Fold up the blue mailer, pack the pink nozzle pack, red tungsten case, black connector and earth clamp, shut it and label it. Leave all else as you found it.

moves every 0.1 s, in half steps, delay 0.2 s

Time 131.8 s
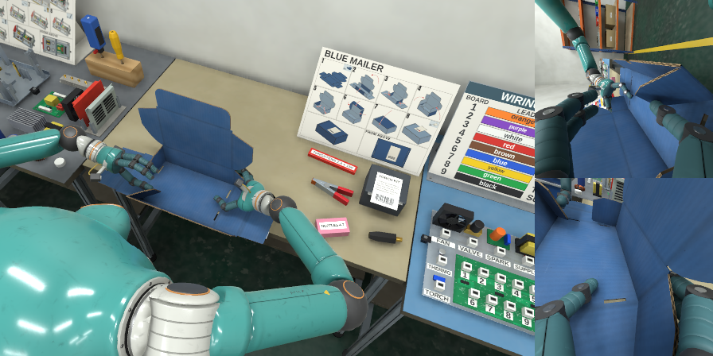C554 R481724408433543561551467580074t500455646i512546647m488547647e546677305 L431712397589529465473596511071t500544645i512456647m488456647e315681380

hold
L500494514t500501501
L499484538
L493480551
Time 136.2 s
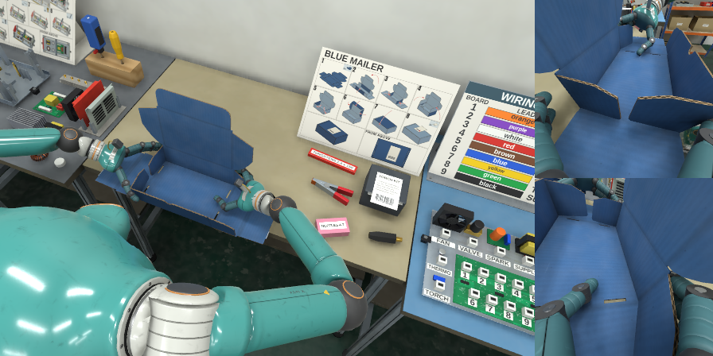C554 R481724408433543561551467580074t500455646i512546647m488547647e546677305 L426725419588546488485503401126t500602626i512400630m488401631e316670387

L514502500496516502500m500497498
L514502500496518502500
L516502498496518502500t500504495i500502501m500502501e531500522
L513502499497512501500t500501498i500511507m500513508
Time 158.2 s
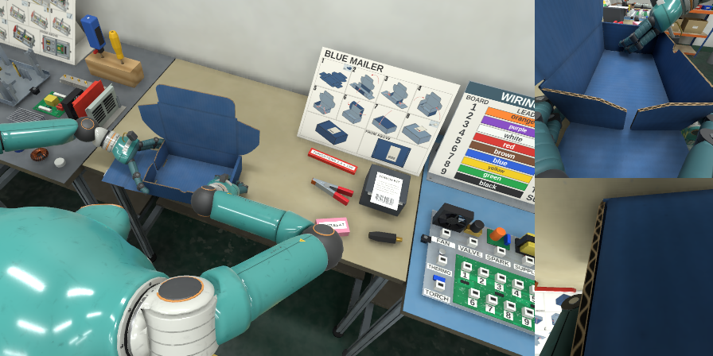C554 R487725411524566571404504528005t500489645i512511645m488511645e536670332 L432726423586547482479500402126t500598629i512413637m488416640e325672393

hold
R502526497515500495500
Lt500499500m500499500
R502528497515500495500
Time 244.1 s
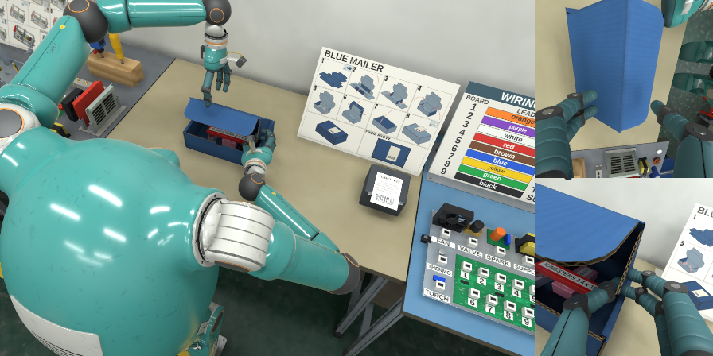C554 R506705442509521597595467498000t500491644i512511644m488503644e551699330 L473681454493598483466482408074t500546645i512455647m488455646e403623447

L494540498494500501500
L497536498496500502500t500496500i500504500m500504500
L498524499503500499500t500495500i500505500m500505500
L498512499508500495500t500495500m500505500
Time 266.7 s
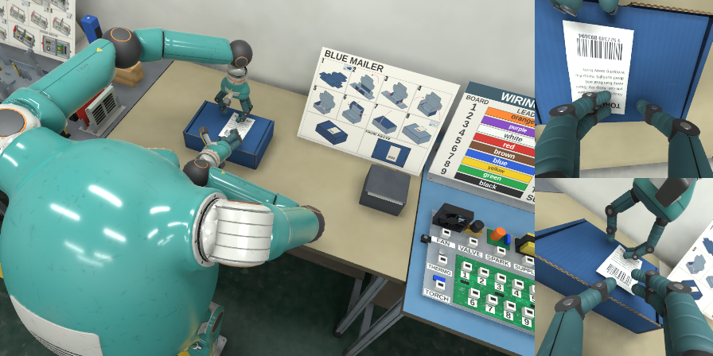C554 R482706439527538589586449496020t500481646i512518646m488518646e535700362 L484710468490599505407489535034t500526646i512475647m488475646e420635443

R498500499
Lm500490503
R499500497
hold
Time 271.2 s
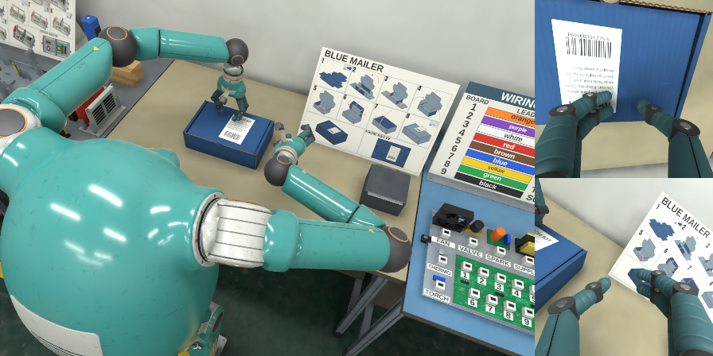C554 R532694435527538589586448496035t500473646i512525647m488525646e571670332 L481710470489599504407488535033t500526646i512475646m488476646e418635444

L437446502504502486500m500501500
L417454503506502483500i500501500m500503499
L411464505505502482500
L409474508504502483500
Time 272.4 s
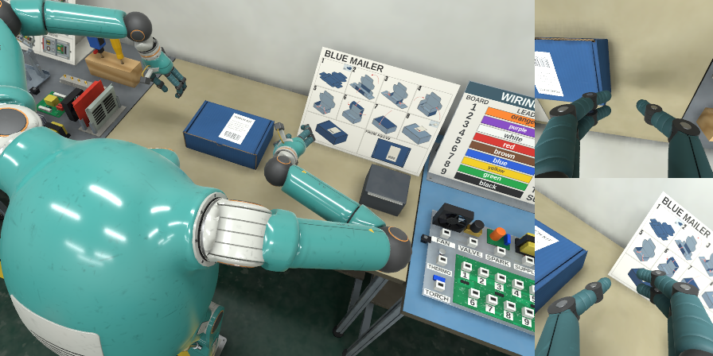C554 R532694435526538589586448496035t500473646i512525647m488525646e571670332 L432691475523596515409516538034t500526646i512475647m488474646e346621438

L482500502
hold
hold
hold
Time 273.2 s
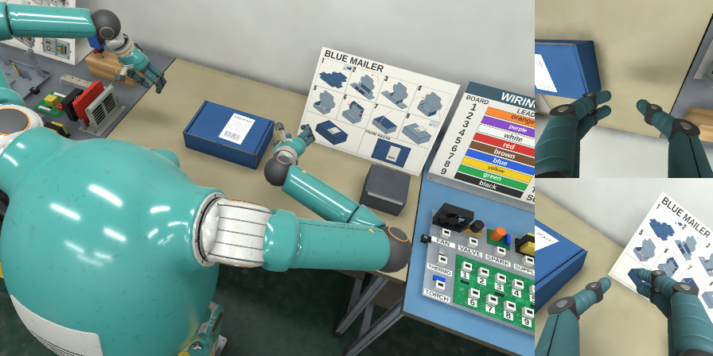C554 R532694435527538589586448496035t500473646i512525647m488525646e571670332 L422690476528595517410520539034t500526646i512475647m488475646e339620434

hold
hold
hold
hold
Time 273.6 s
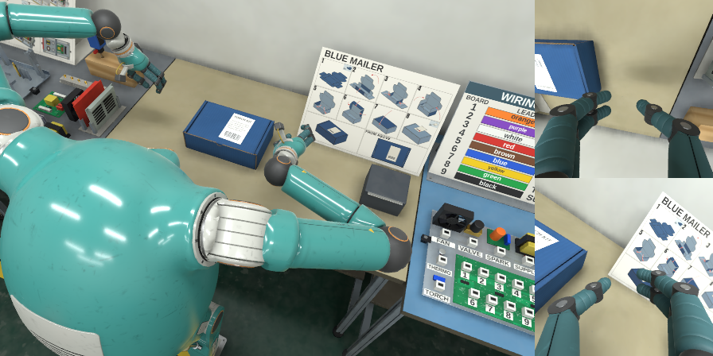C554 R532694435527538589586448496035t500473646i512525647m488525646e571670332 L422690476528595517410520539034t500526646i512475647m488475646e339620434

hold
hold
hold
hold
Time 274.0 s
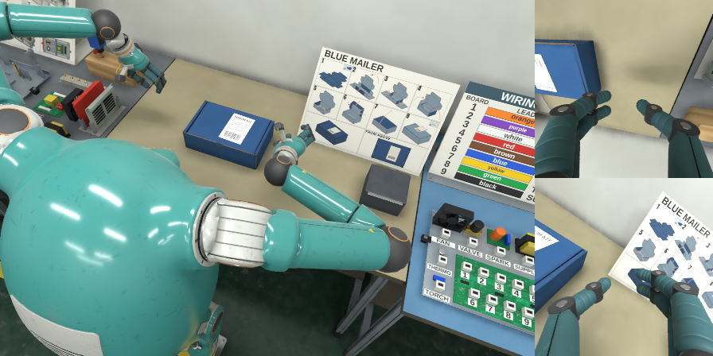C554 R532694435527538589586448496035t500473646i512525647m488525646e571670332 L422690476528595517410520539034t500526646i512475647m488475646e339620434

done
